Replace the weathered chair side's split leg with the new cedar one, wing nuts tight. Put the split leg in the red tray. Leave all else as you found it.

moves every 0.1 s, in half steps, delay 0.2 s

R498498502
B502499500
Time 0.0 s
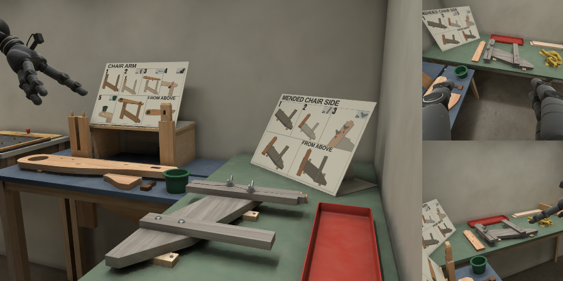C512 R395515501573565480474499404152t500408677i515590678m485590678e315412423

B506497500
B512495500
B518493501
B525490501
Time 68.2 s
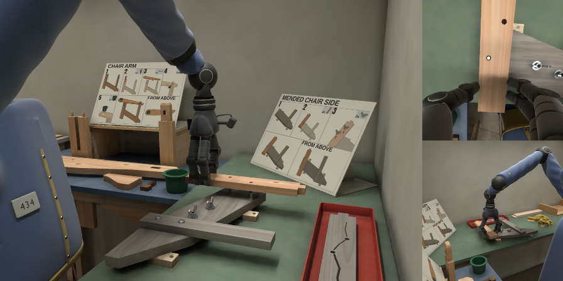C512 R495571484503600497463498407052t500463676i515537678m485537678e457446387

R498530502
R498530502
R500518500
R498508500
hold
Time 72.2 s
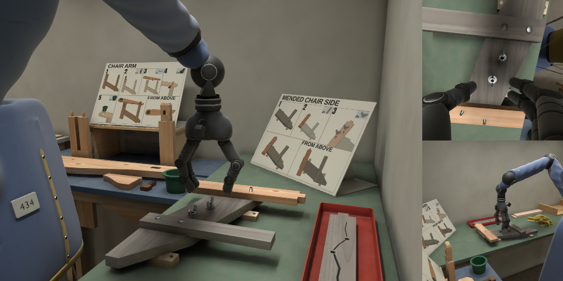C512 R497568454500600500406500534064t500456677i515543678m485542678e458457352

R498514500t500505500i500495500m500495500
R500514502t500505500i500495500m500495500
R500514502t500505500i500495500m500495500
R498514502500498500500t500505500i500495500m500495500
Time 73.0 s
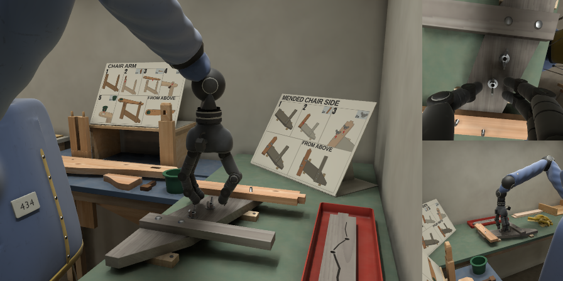C512 R497575453500600500406500533041t500468677i515531678m485531678e462461352

R498504502t500505500i500495500m500495500
R500504502t500505500i500495500m500495500
R500502502t500505500i500495500m500495500
Rt500505500i500495500m500495500
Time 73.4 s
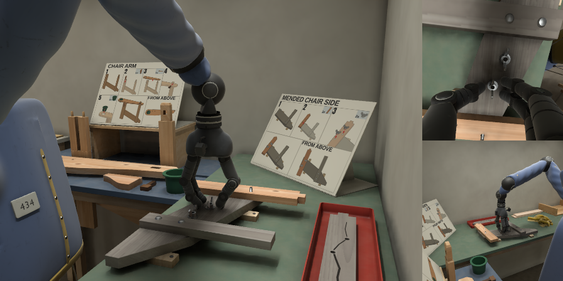C512 R497577453500600500406500533027t500475677i515524678m485524678e463462352

Rt500505500i500495500m500495500
Rt500505500i500495500m500495500
Rt500505500i500495500m500495500
Rt500505500i500495500m500495500
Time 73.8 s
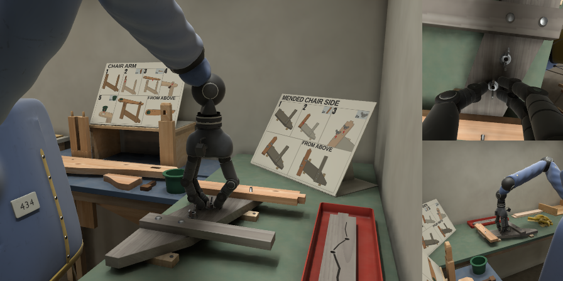C512 R497577453500600500406500533016t500480677i515519678m485518678e464462352

Rt500505500i500495500m500495500
Rt500503500i500494500m500495500
Rt500503499i500498499m500498499
Rt500506497i500497498m500497498
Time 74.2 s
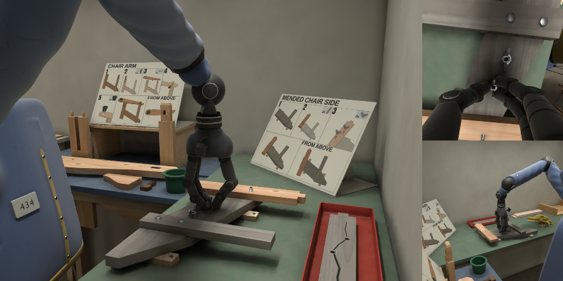C512 R497577453500600500406500533007t500484677i515514679m485513678e463462352

Rt500507497i500497498m500496498
Rt500507497i500495498m500495498
hold
R498504504
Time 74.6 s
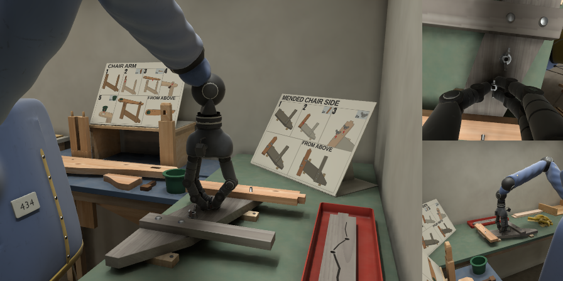C512 R497578453500600500406500533005t500485676i515513678m485513678e464462352

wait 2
R498502502
R498488502e492492501
R500468504500496500500
R507446511500480500500
R516440518498460500500
R529460528498436500500e488470537
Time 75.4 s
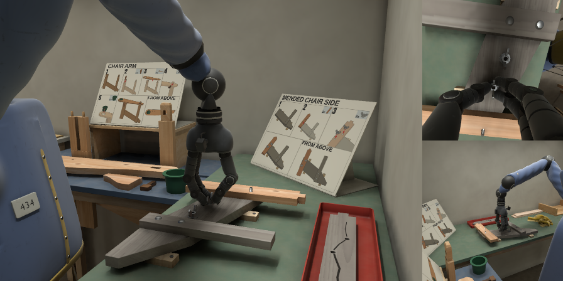C512 R498573454500600500405500530005t500485676i515513678m485513678e462460352

R536486532500420500500e499478544
R540498535500414500500e503484547
R538500533500412500500e502486549
R538500535500408498500e502486553
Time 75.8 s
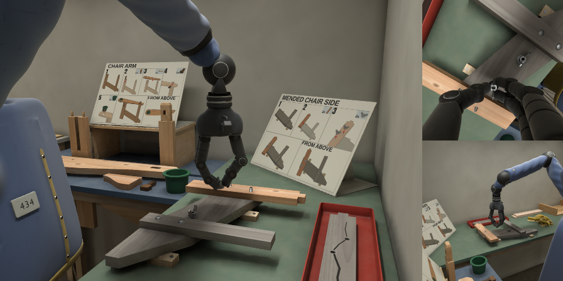C512 R504567460499600500402499479005t500485676i515513678m485513678e459454360

R540500537500408498500e500486554
R542500537500406498500e499486556
R540500535500410498500e500486554
R525500523500440498500e500492536
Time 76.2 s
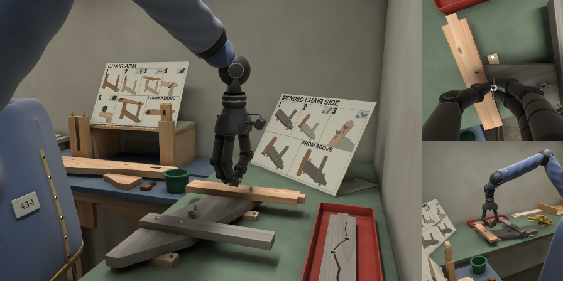C512 R512567466499600499432499427005t500485676i515513678m485513678e459450372

R507498511500476498500
hold
hold
R514500498504502500500
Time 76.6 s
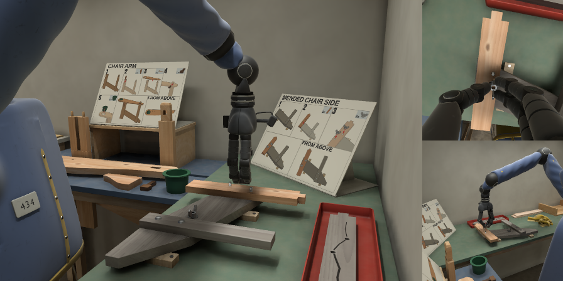C512 R518568471500600499471499404005t500485676i515513678m485513678e458447381

R529502495504500502500
R529502495504500502500
R516500500
R506502499
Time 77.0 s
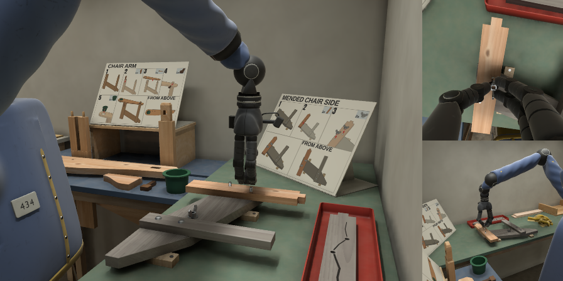C512 R522568470499600501471501404005t500485676i515513678m485513678e459449380

R500506500
R498508502
R500508504
R500506502
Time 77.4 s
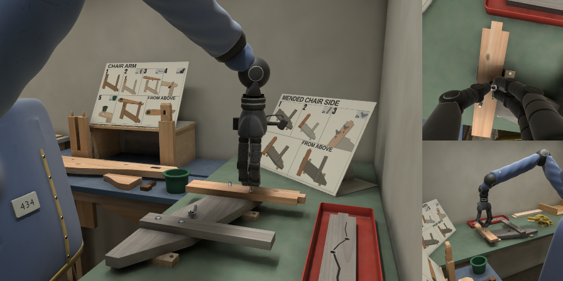C512 R524569470499600502471502404005t500485676i515513678m485513678e461450379

R498506502
R498504502
R498504502500506500500
R498502502500538500500
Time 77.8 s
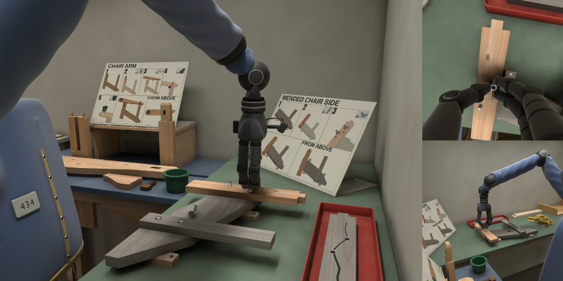C512 R524571470499600502471502404005t500485676i515513678m485513678e462451379

R498500502500572500500e520522482
R498498500500588500500
R498498502500586500500
R498498502500554500500i500498499m500493497
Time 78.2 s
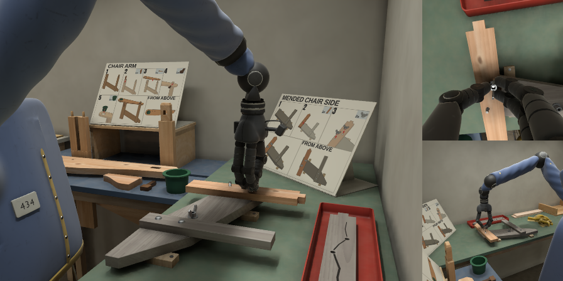C512 R524572470500600503438502421005t500485676i515512678m485513678e464454377

hold
Rt500506498i500499499m500494497
Rt500505499i500499500m500495498
Rt500503499i500499500m500496499
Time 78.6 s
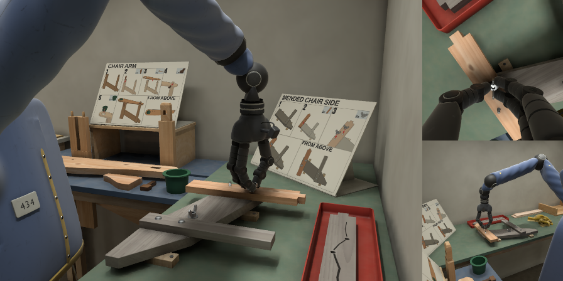C512 R524572470500600503416502445005t500485677i515512678m485513678e467458374

Rt500501500i500499500m500499500
Rt500500499i500501500m500501500
Rt500498500i500502500m500502500
Rt500497500i500504500m500503500
Rt500496500i500505500m500504500
Rt500489500i500512500m500512500
Rt500489499i500512500m500512499
hold
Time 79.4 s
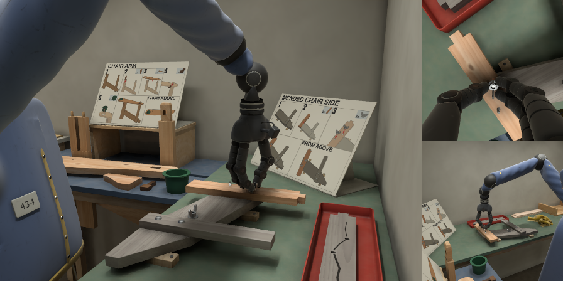C512 R524572470500600503416502445012t500481677i515515678m485516678e467458374

Rt500497500i500505500m500504500
R498496502
R494492499496500500500
R489488493494500501500
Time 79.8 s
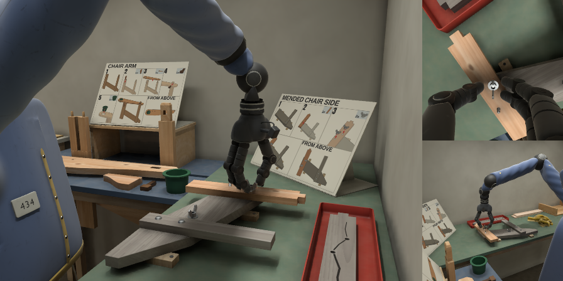C512 R524572470500600503416502445034t500471676i515527678m485528678e467458374

R491490473496496502500
R492496451498490500500e482492466
R473498453500488500500e477490459
R452498476500488500500
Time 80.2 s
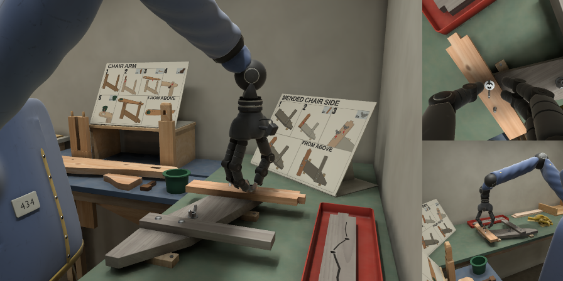C512 R523570467500600500417500444035t500470677i515528678m485528678e465456374

R448498510498488500500t500503499
R459498538498488502500
R490500553500488502500t500503499
R520500553500488500500
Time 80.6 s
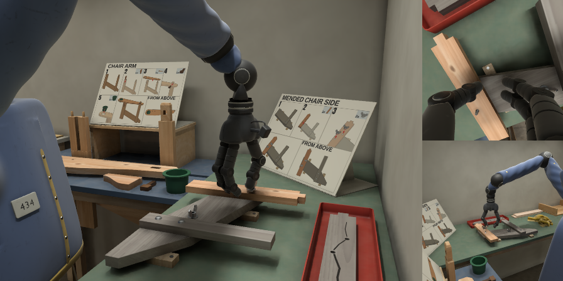C512 R515570461501600500422501437037t500468677i515528678m485528678e461453367

R545500527500488500500
R557500499500488500500t500497501
R544500465500488500500t500496501e501502494
R518498446500488500500t500496501e488494468
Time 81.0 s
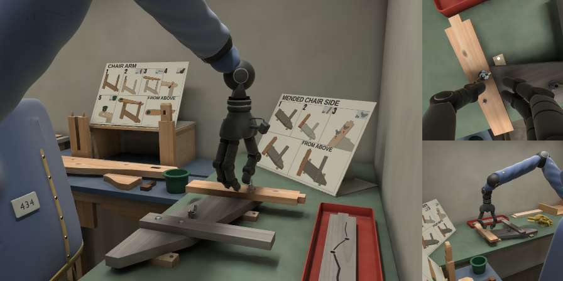C512 R518570470500600500428500430031t500474676i515528678m485528678e463454376

R484496450500488498500
R458498465500488498500
R448498496500488500500
R454498529498488500500t500504499
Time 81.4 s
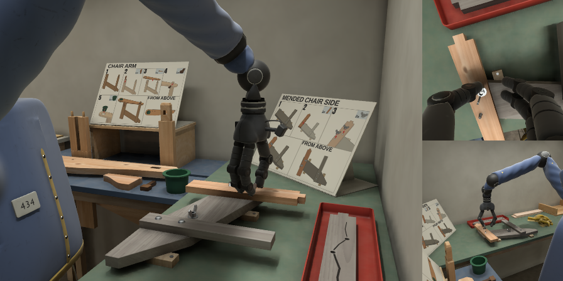C512 R523571462500600500435500424038t500468677i515528678m485528678e461453371

R480498552498488500500t500504499
R507498557500488502500t500502500
R538500539500488502500
R557500511500488500500t500497501e512506536
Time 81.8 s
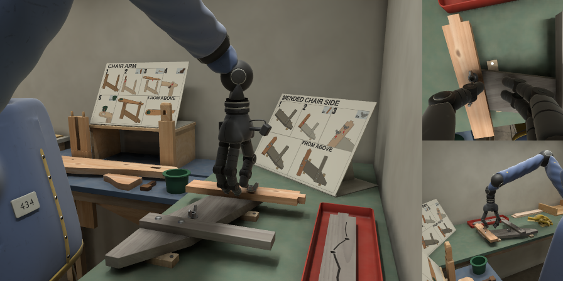C512 R514570464501600500443500418033t500473676i515528678m485528678e460451371

R549500478500488500500t500496501
R530496453500488498500t500496501
R496496447500490498500
R467498456500490500500
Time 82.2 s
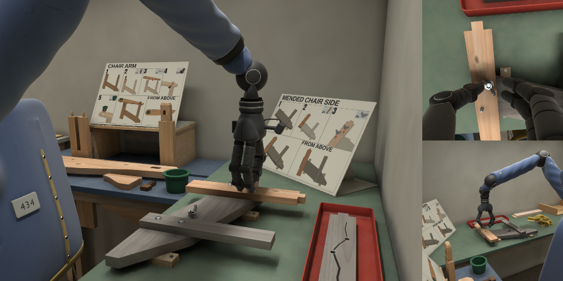C512 R523571468499600500450499414034t500472676i515528678m485528678e462452377

R449498486500488500500
R450498518498488500500t500504499
R470500547498488500500t500504499
R497500560500486500500
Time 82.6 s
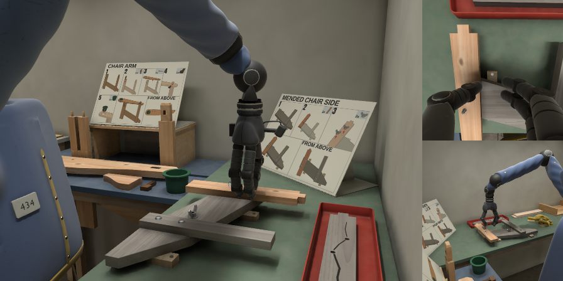C512 R520571458500600501458500409038t500467677i515528678m485528678e458451368

R529500548500486502500e518502552
R552498524500488500500
R554498490500488500500t500496501
R541500460500488500500
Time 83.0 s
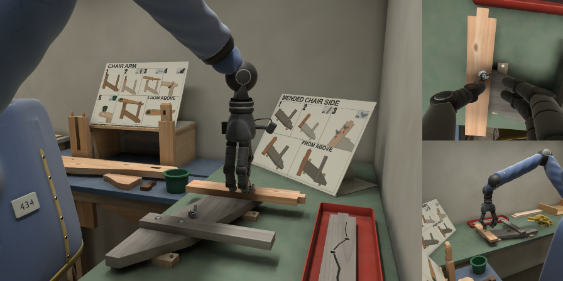C512 R518571467500600500467500406032t500474676i515528678m485528678e459450377

R508498447500490498500t500498500
R478498451500490498500
R454496477500488500500t500503499
R445498508498488500500
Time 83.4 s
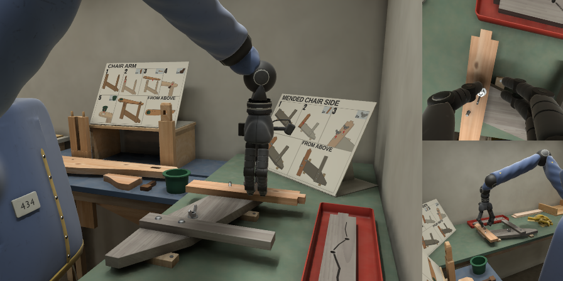C512 R527571461499600500476500403038t500467677i515528678m485528678e459450375

R459498540498488500500t500505499e495490522
R485498559500488500500e507496543
R520500553500488500500
R546502534500488500500t500497501
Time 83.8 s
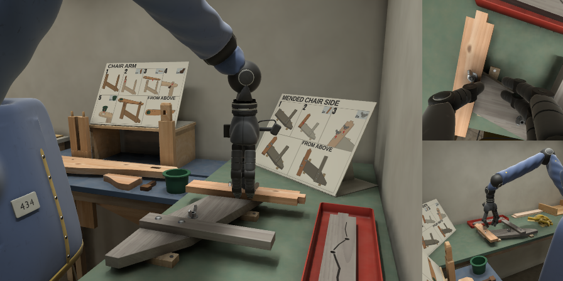C512 R518571460500600500484500401033t500473676i515528678m485528678e456448372

R552500500500488500500t500496501
R541498477500488500500t500496502
R504502498t500498501
R472508531
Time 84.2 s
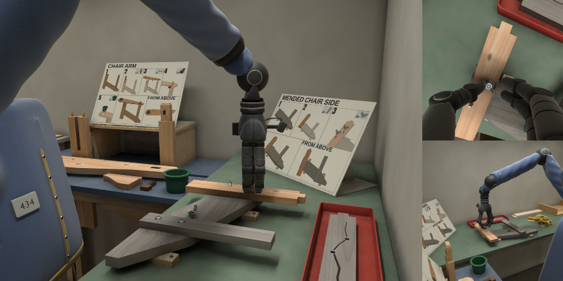C512 R525571467500600500494500400035t500471676i515528678m485528678e459449381

R472506533t500501500
Rt500501499
hold
hold
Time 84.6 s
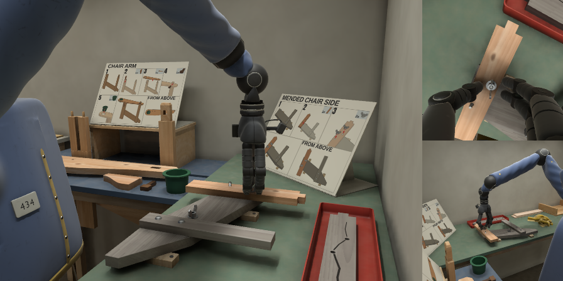C512 R524573469500600500497500400037t500469677i515528678m485528678e460449382

R500498504500504500500t500505500i500496500m500496500
R499498506500508500500i500495500m500495500
R500498504t500505500m500495500
Rt500505500i500495500m500495500
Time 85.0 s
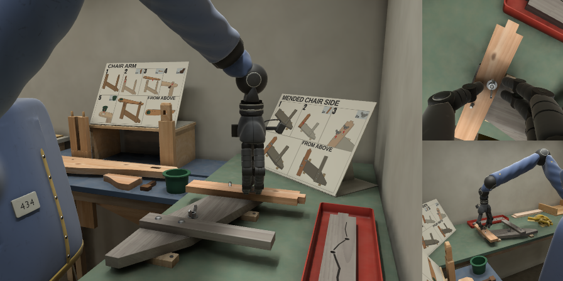C512 R524573470500600500495500400034t500471676i515527678m485527678e460449382

Rt500505500i500495500m500495500
Rt500505500i500495500m500495500
Rt500505500i500495500m500495500
Rt500505500i500495500m500495500
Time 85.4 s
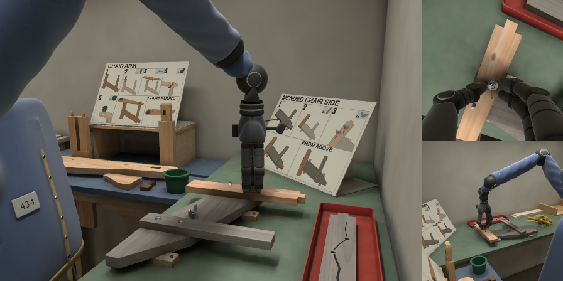C512 R524573470500600500493500400021t500478676i515521678m485521678e460449382

Rt500505500i500495500m500495500
Rt500505500i500495500m500495500
Rt500499500i500495500m500495500
Ri500495500m500495500
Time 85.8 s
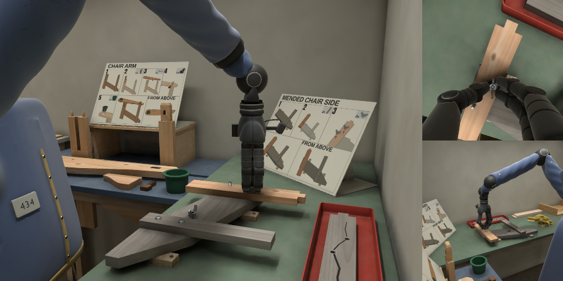C512 R524573470500600500493500400009t500483677i515515678m485515678e460449382

Rt500502500i500499500m500499500
R500500502500506500500t500512496i500494497m500494497
R500500504500536500500t500521491i500488494m500488494
R498500502500566500500t500526487i500482492m500481491
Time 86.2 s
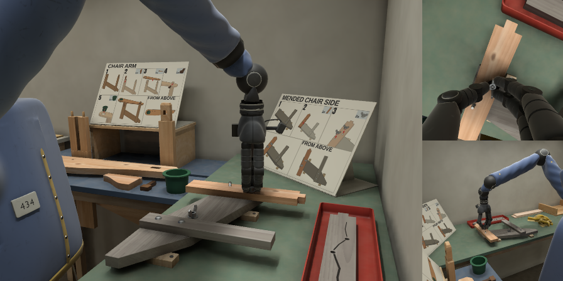C512 R524573470500600500493500400006t500482677i515511678m485511679e460449382

R498500502500578500500t500523488i500483492m500480490e522524486
R498502502500582500500i500483492m500480491
R498502504498582500500
R498502504498582502500
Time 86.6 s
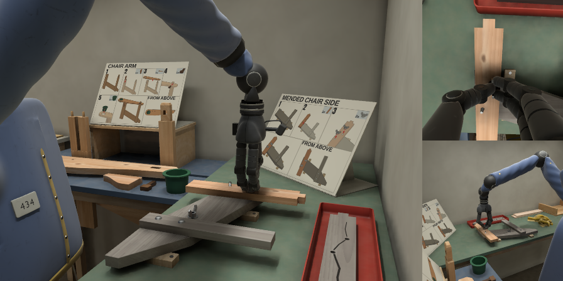C512 R524572470500600500460500408000t500494673i515509677m485512678e463453379

R498502504500582502500e525526493
R498502504500580502500
R498502504498578502500
R500502504500576502500
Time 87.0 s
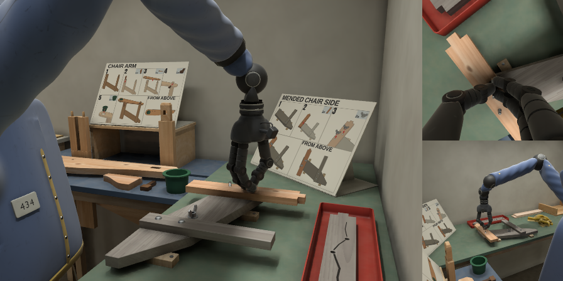C512 R524572470500600500410501456000t500494673i515509677m485512678e468458376

R500502504500574502500e519526494
R500502504500572502500e514518500
R500502504500574502500e501498508
R500502504500568500500i500487493m500478490
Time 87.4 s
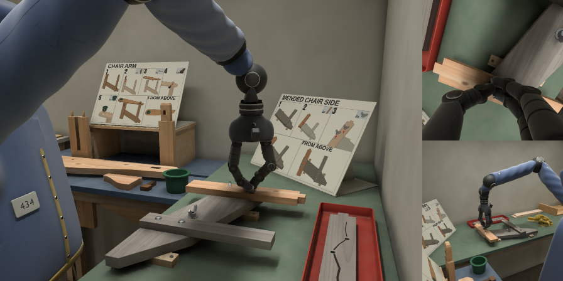C512 R524572470500600500401500512000t500494673i515507677m485513679e472463373

R500502504498544500500e505506505
Ri500491495m500476488
hold
R502504502
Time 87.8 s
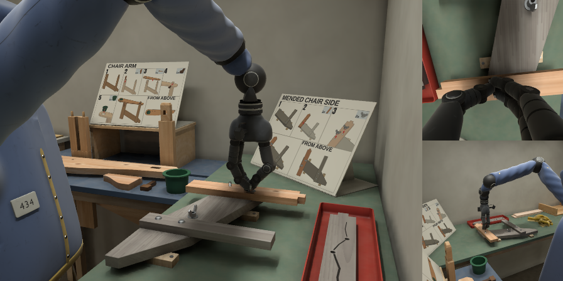C512 R523572470501600500416501554000t500493673i515504675m485515679e472463374

R502504502500500502500t500513494i500494497m500481492
R502502502500480502500t500504498i500498499m500493498
R502502502500460502500t500499500i500501500m500501500
R502500504500454502500t500497500i500501499m500502500
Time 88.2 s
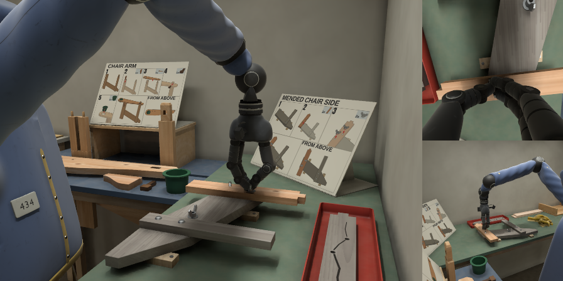C512 R523572470501600499416501554000t500493673i515505675m485515679e472463374

R498494504500456500500t500496500i500501499m500504500e487486505
R489472495502474500500t500495501i500501499m500505500
R474448483t500483503i500514501m500510500
R448460464500504500500t500476503i500525502m500517499
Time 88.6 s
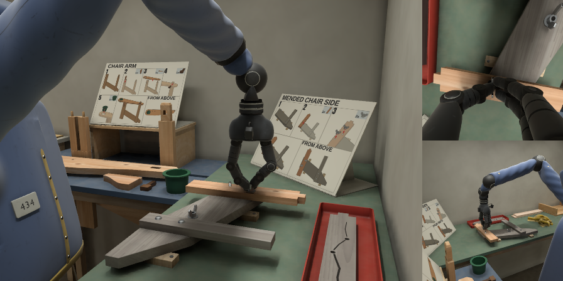C512 R523571470500600499403500523000t500491673i515510676m485517679e469460376

R426484447500510500500t500477503i500524502m500516499e468488430
R419498438500512500500t500486501e467494420
R416500440500512502500e467500422
R416500440500512502500e467504422
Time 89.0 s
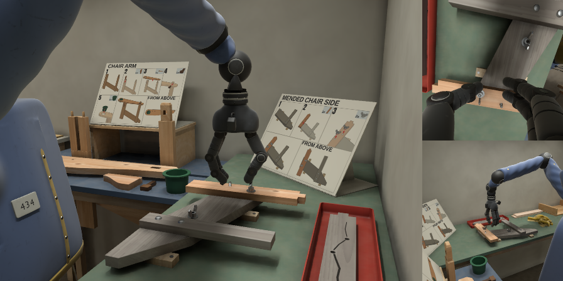C512 R511565460501600500404501527044t500466676i515532678m485534678e462455364

R416502440498512502500t500499500i500501500e465504423
R422506445500512502500e470510432
R435512454500510504500e476512443
R463508475
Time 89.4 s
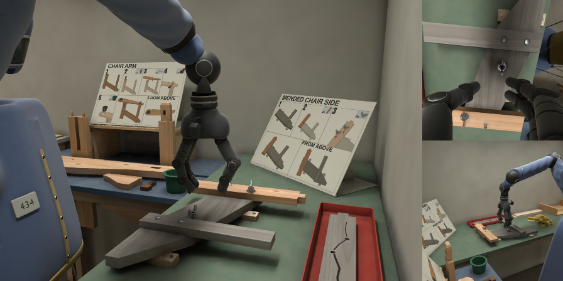C512 R495565448501600500406501534051t500463676i515536678m485537678e454455347

R487502494
hold
hold
hold
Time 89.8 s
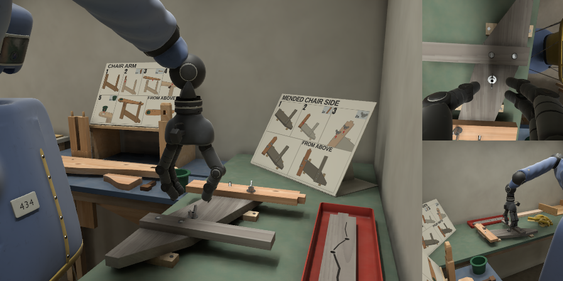C512 R487567441500600500408500538051t500463676i515536678m485537678e450456339

R500510502t500504500i500496500m500496500
R502524502500498500500t500505500i500495500m500495500
R502530502i500495500m500495500
R500528502t500505500i500495500m500495500
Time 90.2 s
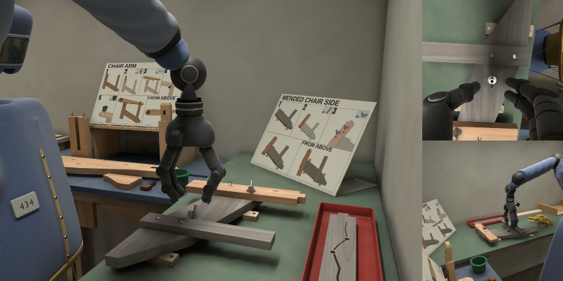C512 R487568441500600500408500539050t500463676i515535678m485536678e451457339

R498524502t500504500i500495500m500495500
R496522502t500504500i500495500m500495500
R498518502t500504500i500495500m500495500
R500512502t500504500i500495500m500495500
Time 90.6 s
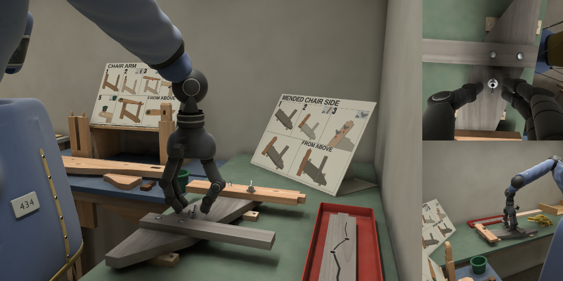C512 R487575441499600500407499538036t500470676i515528678m485529678e454460339

Rt500504500i500495500m500495500
R498500502t500504500i500495500m500495500
Rt500504500i500495500m500495500
Rt500504500i500495500m500495500
